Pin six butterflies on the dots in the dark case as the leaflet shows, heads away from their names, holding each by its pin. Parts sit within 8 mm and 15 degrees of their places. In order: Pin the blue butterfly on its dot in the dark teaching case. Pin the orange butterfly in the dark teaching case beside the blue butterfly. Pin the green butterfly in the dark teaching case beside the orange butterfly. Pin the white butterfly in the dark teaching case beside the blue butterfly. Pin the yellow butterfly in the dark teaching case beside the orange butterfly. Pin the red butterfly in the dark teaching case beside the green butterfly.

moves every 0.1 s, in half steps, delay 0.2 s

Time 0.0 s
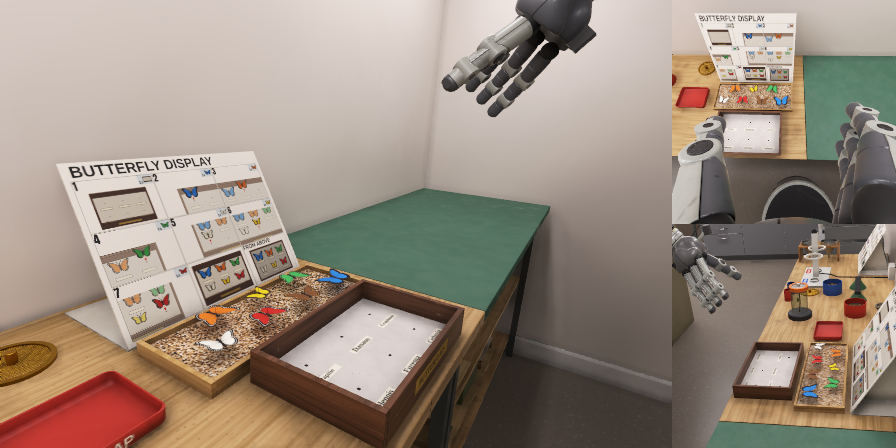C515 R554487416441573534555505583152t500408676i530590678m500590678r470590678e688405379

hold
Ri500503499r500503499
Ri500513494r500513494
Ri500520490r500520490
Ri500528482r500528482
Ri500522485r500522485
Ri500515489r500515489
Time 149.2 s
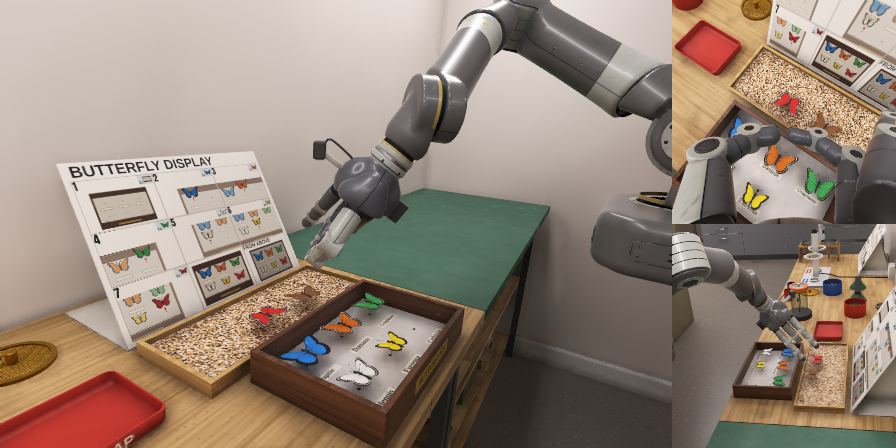C515 R494553397443582500499499600008t500483657i530623659m500514660r470624657e586450466

R477516511525462475500e469520486
R476516509521460473500e465528488
R476516509519460473500e460536490
R478520509519458473500e458544490
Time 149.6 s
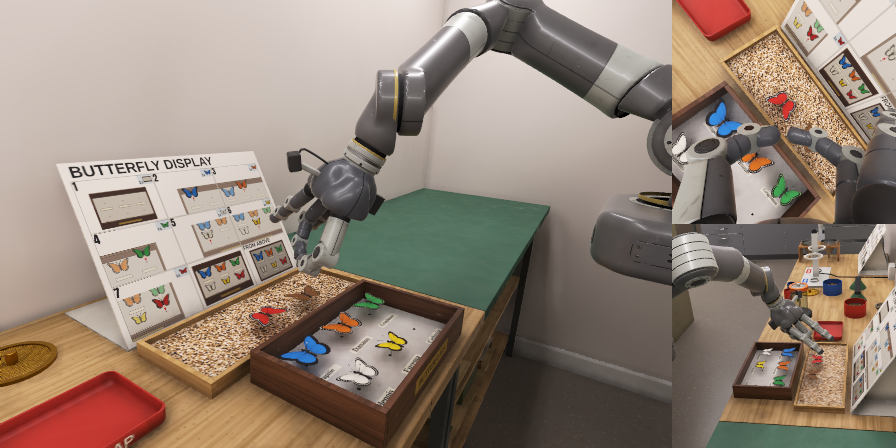C515 R489556399455589502469482593008t500483657i530623659m500514660r470624657e580452464

R478524509517456473500
R477524511513458475500
R480526509511462479500
R482526509509466482500
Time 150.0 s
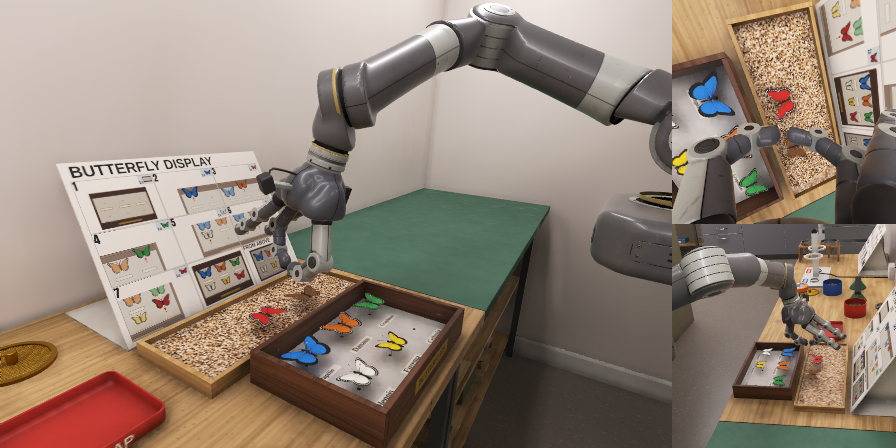C515 R484561401473596504437480575008t500483657i530623659m500514660r470624657e572461461

R486524505507472484500
R488520505505478488500
R492514504502484492500
R496508504502492496500
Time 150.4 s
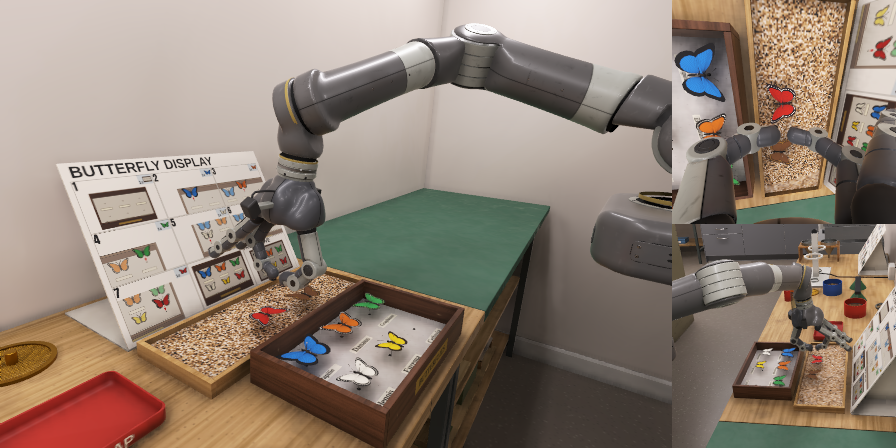C515 R480567403487599505417486555008t500483657i530623659m500514660r470624657e564470458

R498502500500496498500
hold
R500500500
hold
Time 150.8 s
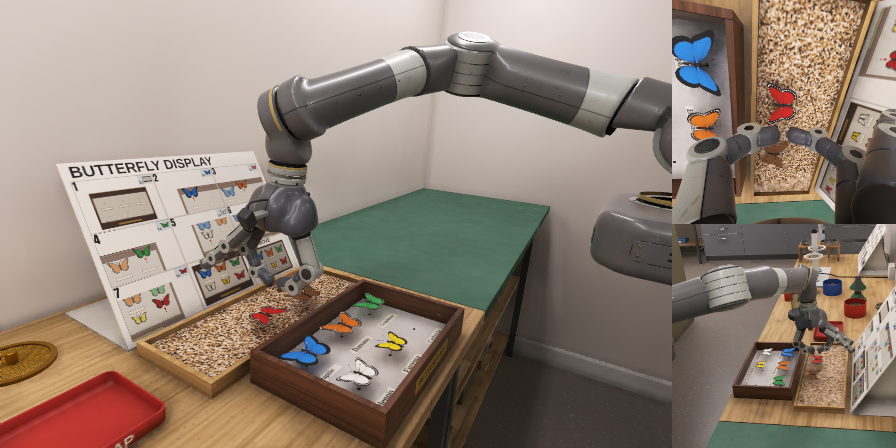C515 R479569404491599505412490547008t500483657i530623659m500514660r470624657e562474457

R500502500
R496510494
R495520488
R493526484
R491526484
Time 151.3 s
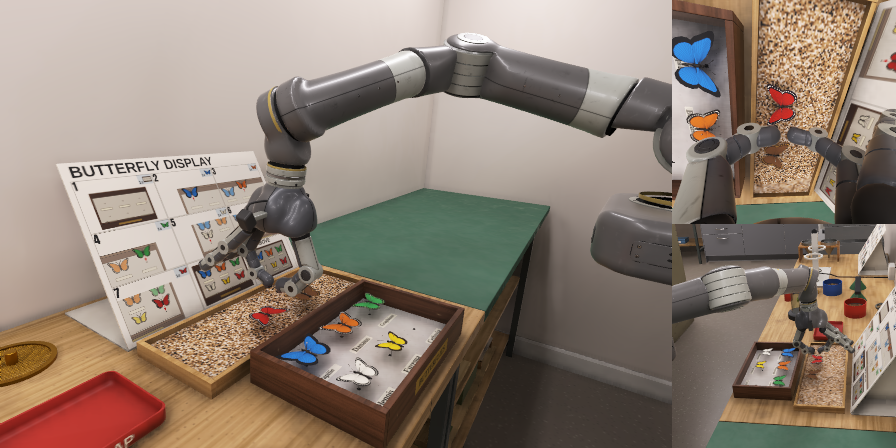C515 R479570403491599505412490547008t500483657i530623659m500514660r470624657e562474456

R493522488e488520491
R496516494e492516496
R498510496e496508498
R500506498e496504498
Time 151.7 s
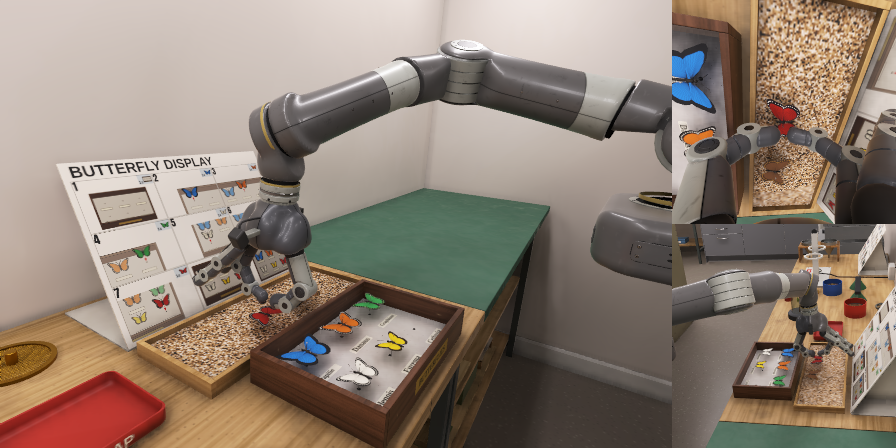C515 R477575400491599505412490547008t500483657i530623659m500514660r470624657e559478454

Re498504500
hold
hold
hold
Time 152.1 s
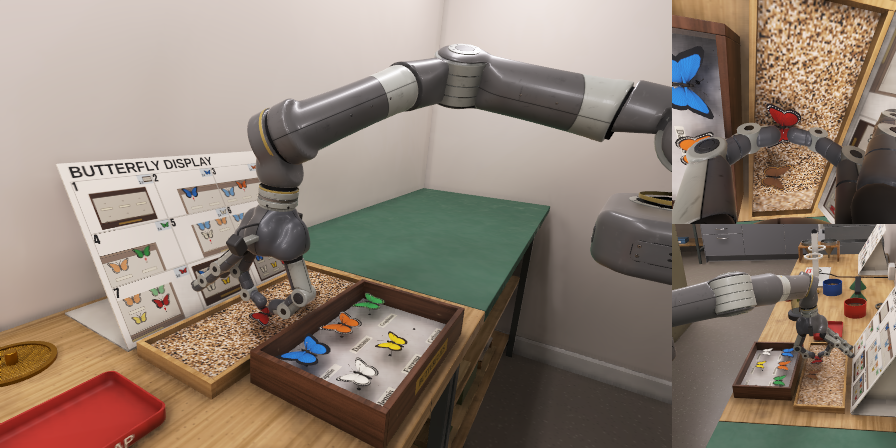C515 R477577399491599505412490547008t500483657i530623659m500514660r470624657e558480453

Rt500505500i500502498m500495500
hold
Rm500495500
Rt500504500m500495500
Rt500504500
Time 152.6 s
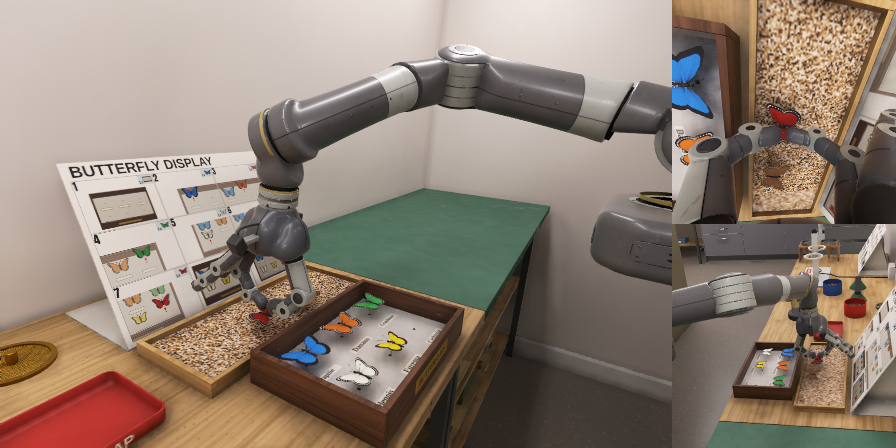C515 R477577399491599505412490547002t500486658i530622659m500511660r470624657e558480453

Rt500500499m500498499r500500501
Rt500501498i500500499m500495496r500498502
Ri500497502r500494505
R500500500t500501499i500497503m500497498r500493506
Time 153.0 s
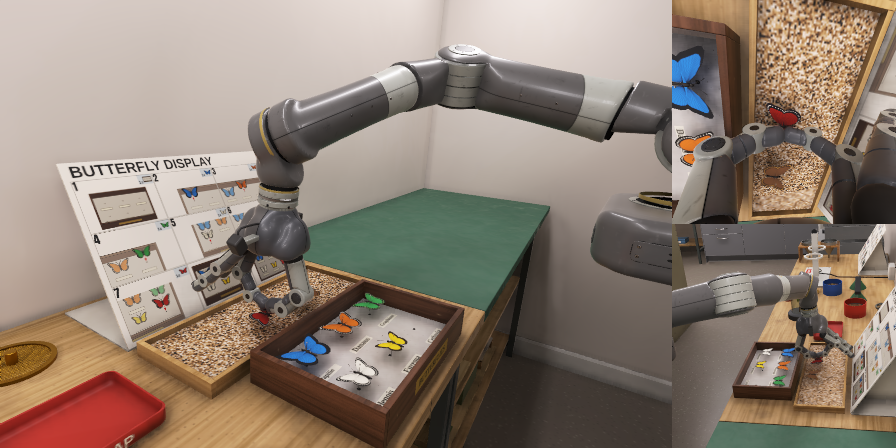C515 R477577399491599505412490547000t500489658i530622660m500508661r470625656e558480453

Rt500502500r500492506
Rt500503499i500501499m500497499r500493505
R500498500i500499501r500492506
Ri500497502m500496499r500493505
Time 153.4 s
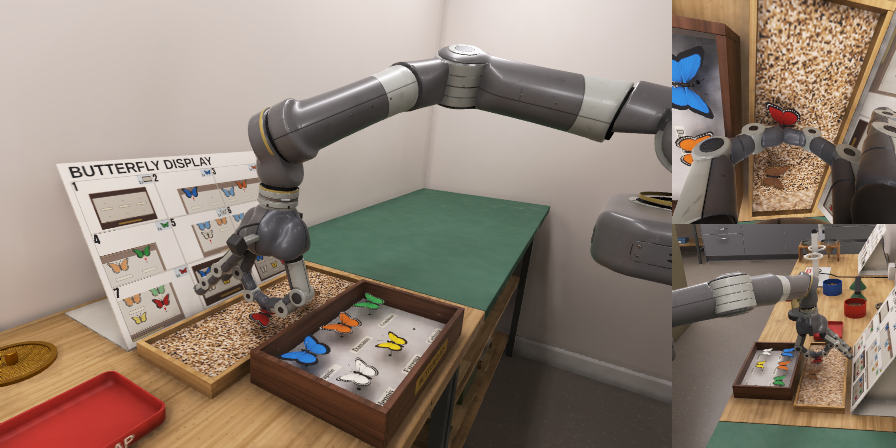C515 R477577399491599505412490547000t500489657i530617664m500506658r470618662e558480453

Rt500503498i500495503m500495498r500493504
Rt500504498i500496503m500494497r500493505
Ri500493504m500493497r500493504
R500498500t500505497i500492505m500493496r500493504
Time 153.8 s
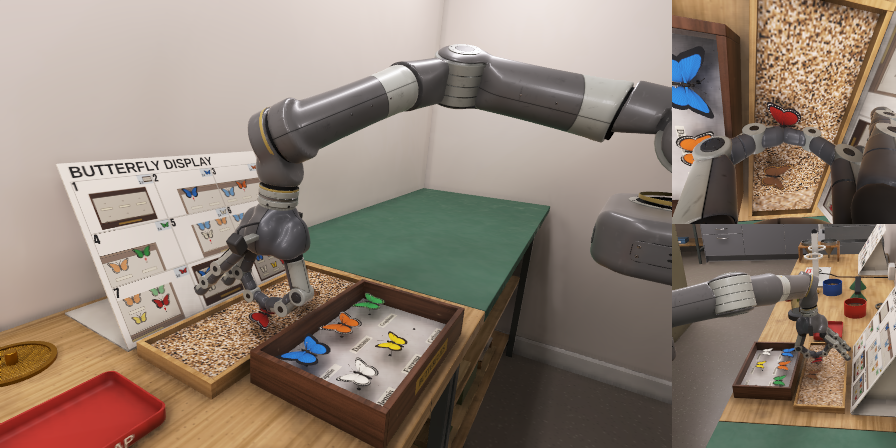C515 R477577399491599505412490547000t500489657i530614666m500506659r470609668e558480453

Rt500506497m500492496
Ri500492504m500491495r500494503
Rt500507496i500493504r500495503
Ri500493504m500490495r500495502
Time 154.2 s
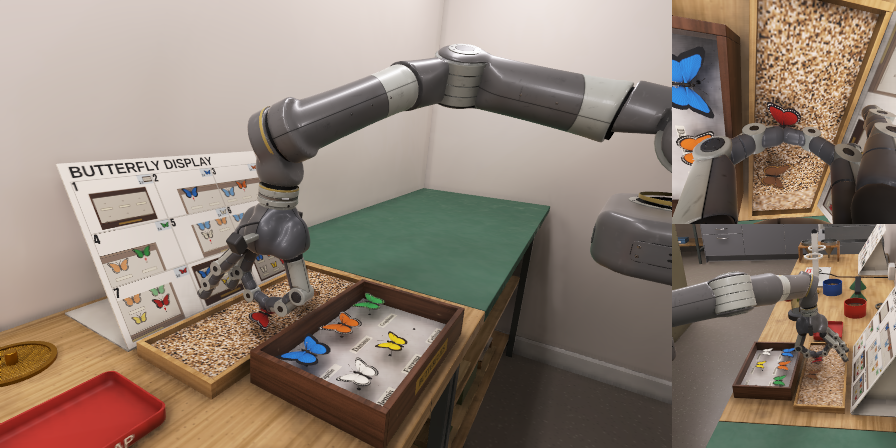C515 R477576399491599505412490547000t500489657i530606671m500506659r470601673e558479453

Ri500493503m500490494
Ri500496502r500498501
R502498500
R502496500i500499500
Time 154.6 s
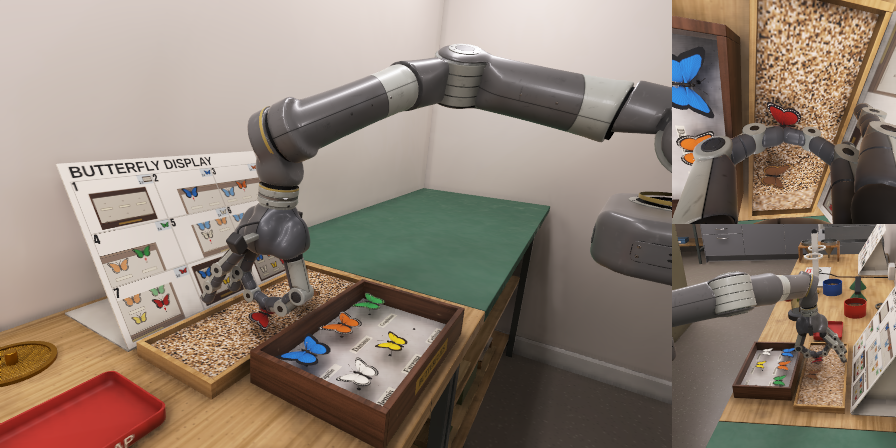C515 R477576399491599505412490547000t500489658i530598675m500506660r470596676e558479453

R500492500
R500486500
R500478500
R500468500
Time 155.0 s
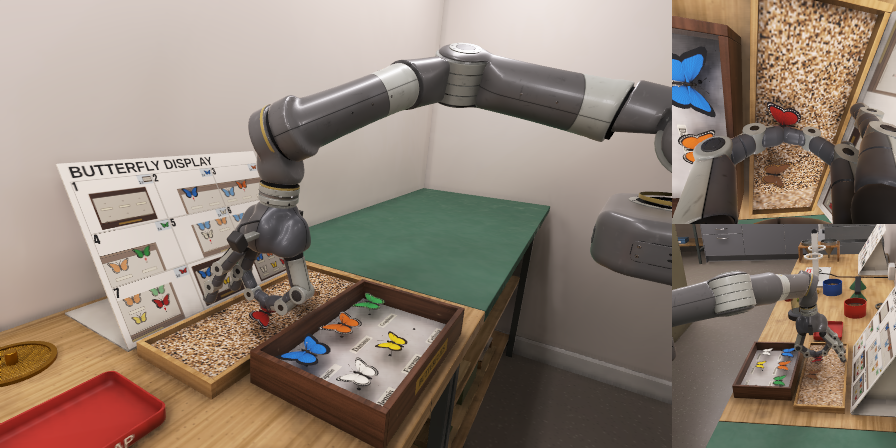C515 R477576399491599505412490547000t500489658i530595676m500506660r470595676e559479453

R502466500500502500500
R504474500500506502500
R510482501500514504500
R514484503498522508500
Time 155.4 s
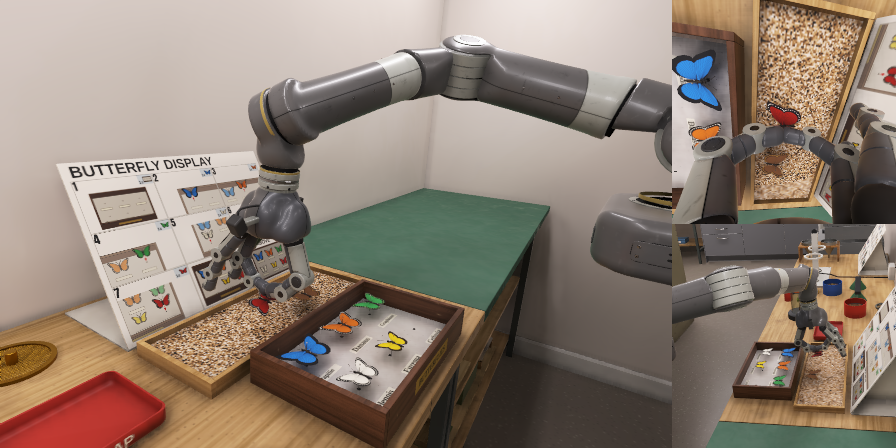C515 R477569399490599505413489548000t500489658i530595676m500506660r470595676e560475453

R520484501493530512500
R526482501491538516500e533460522
R530484502491544518500e537458522
R532486502489546517500
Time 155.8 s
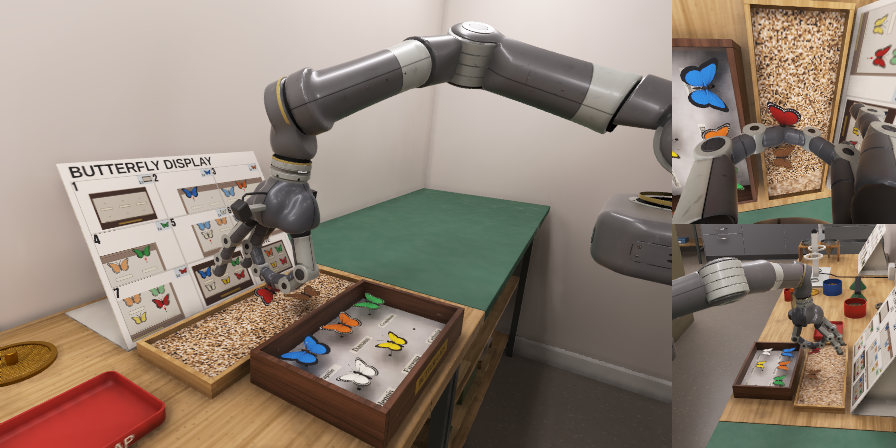C515 R480566399485599504422486561000t500489658i530595676m500506660r470595676e564469456

R532486502485546519500
R532486502483546521500
R534488502483544523500
R532488502481544523500e542456508
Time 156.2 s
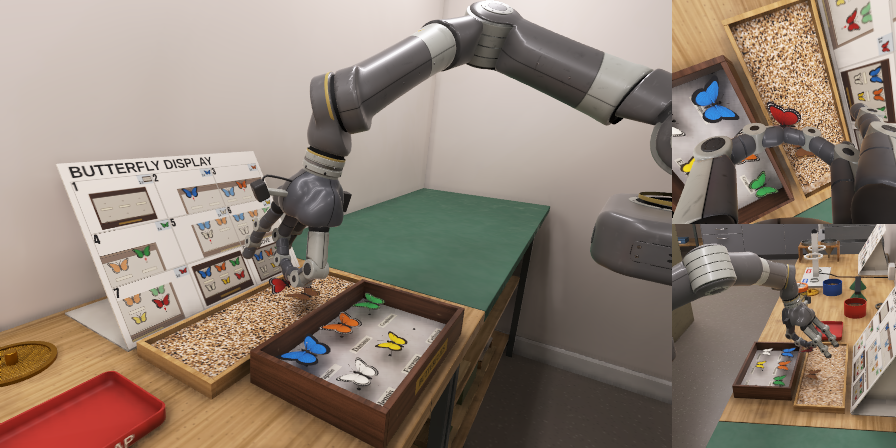C515 R486562400473596503451483585000t500489658i530595676m500506660r470595676e572458459

R532488500479544521500e540464508
R532490502477544521500e538468506
R532492500477544515500e530472504
R532490500476542507500
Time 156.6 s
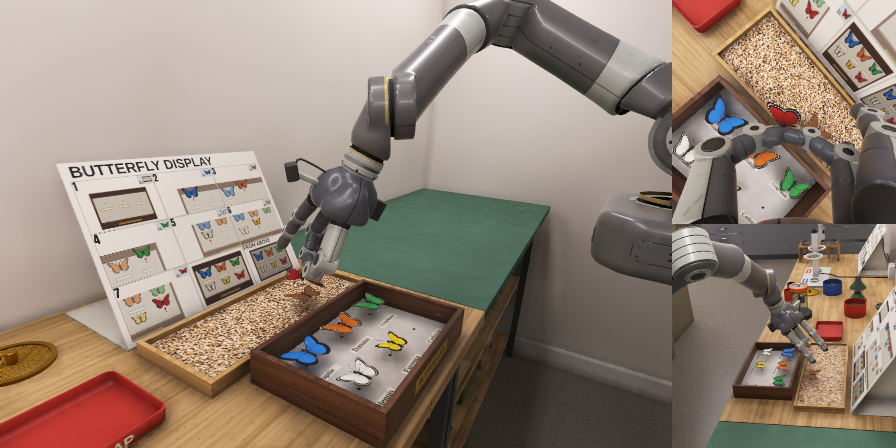C515 R493560400457590502485491598000t500489658i530595676m500506660r470595676e581448461

R530492502476542501500
R532494502474542499500
R532494502476542499500e522484503
R532494502476542499500e520486501
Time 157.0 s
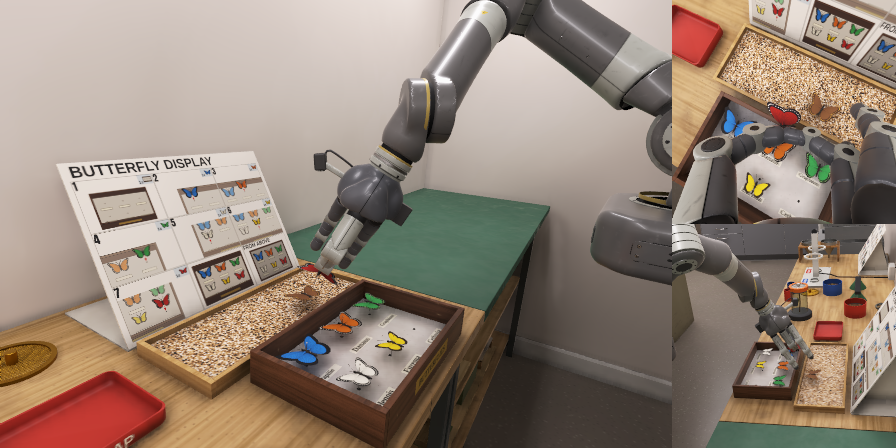C515 R500558400452588501518509598000t500489658i530595676m500506660r470595676e587442461

R532496500476542497500e520484499
R530496500476542497500e520484497
R532498502476542497500e520484497
R532498502476542499500e520484497
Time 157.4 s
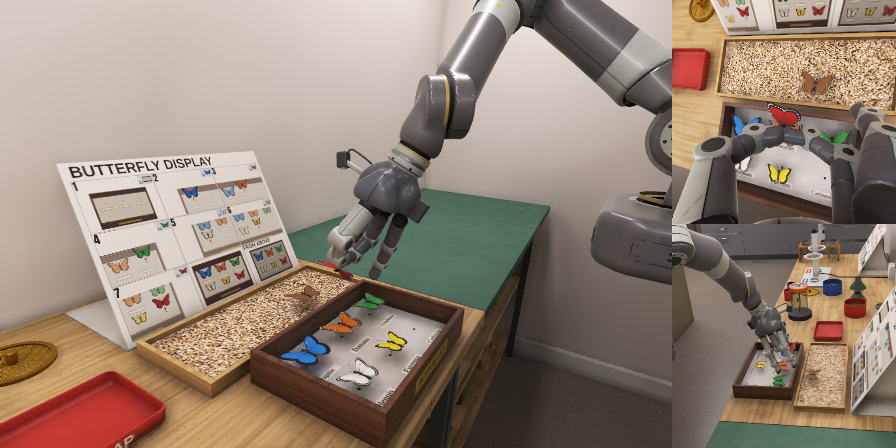C515 R507556400453588500548526584000t500489658i530595676m500506660r470595676e592439461

R530500500478544499500e516486497
R530500500478542497500
R530500500478542491500
R532502502479544483500
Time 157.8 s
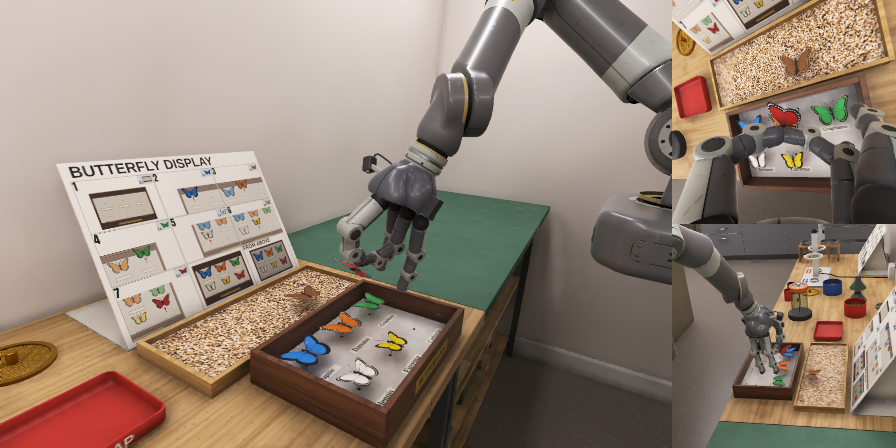C515 R514556400454589499573538557000t500489658i530595676m500506660r470595676e597435461

R532504500481544477500e502492492
R530504500483544475500e498498496
R530504500483546473500
R530506500485546473500
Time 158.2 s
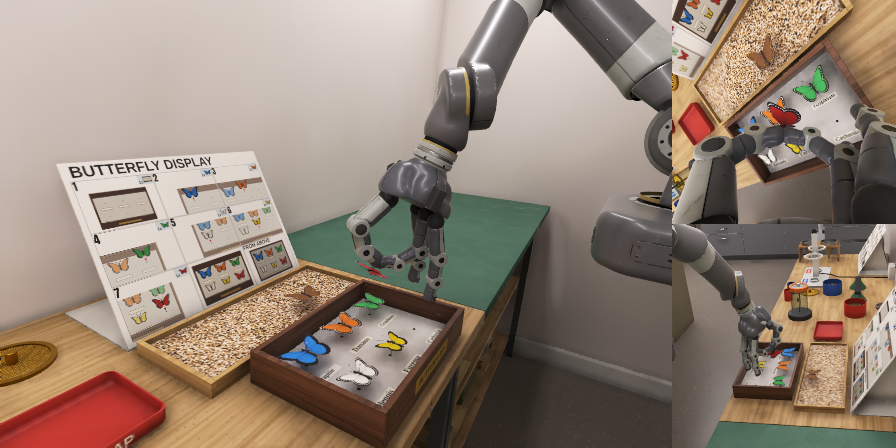C515 R521556400464593499590536524000t500489658i530595676m500506660r470595676e599432459

R530508500489546473500
R530508500491546474500
R530508500493544476500e485500489
R526510501497542478500e482502491
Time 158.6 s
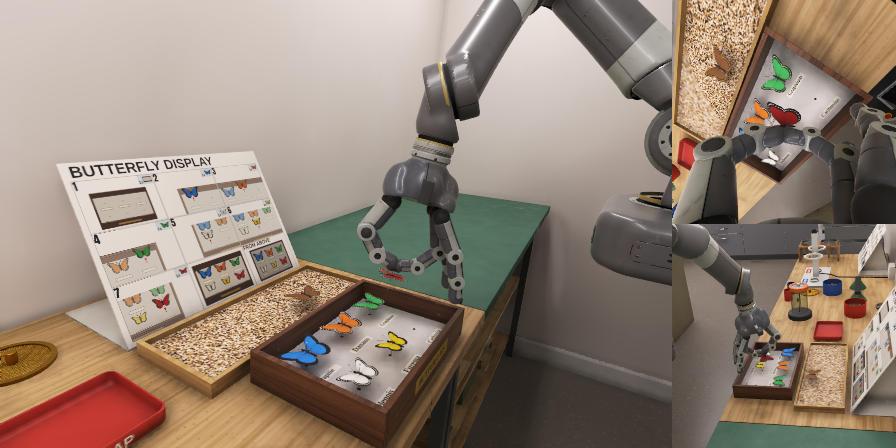C515 R528558400482598498597518486000t500489658i530595676m500506660r470595676e598431456

R522510501499534482500
R516510501499526484500
R514506499499520488500
R508504500500514492500
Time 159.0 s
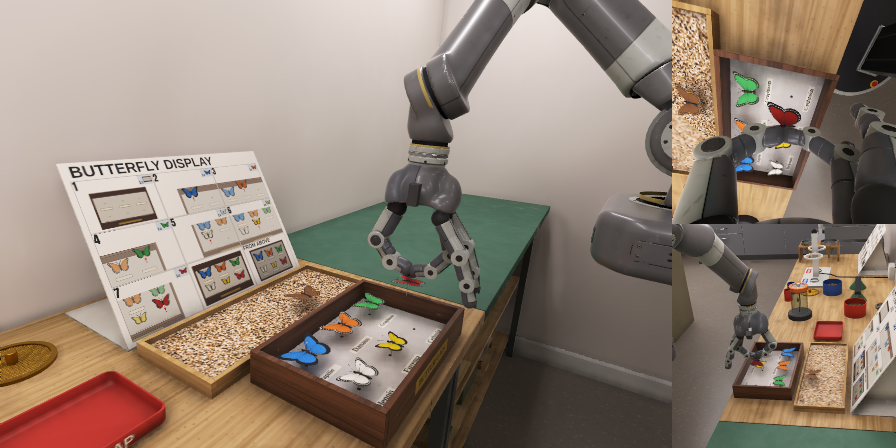C515 R534560401497600498590502456000t500489658i530595676m500506660r470595676e595431454

R504502500
R502502500500502498500
hold
hold
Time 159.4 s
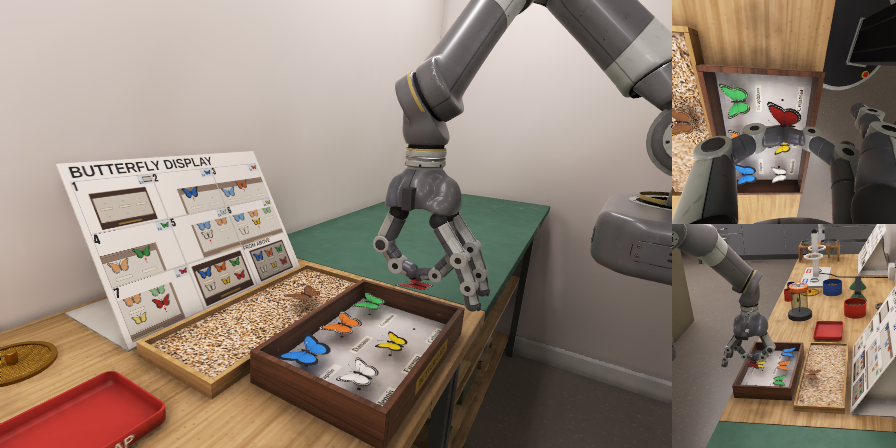C515 R536561400503600498584496446000t500489658i530595676m500506660r470595676e593431453

hold
R502512504504500498500
R504526508510500495500t500508495m500491495r500499500
R504538506512500493500
